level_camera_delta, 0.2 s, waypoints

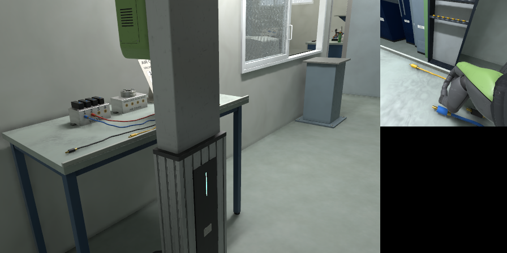R -22 443 1686, 25 91 32, 80 -1 -60, 0, tips 18 40 105, 19 52 108, 6 44 69, -10 41 61. Base. Camera 1343, -1 32 95, 100 4 0

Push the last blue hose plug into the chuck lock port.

R501497500504498500500t499494502i499506500m500500502r500499502 B500500500
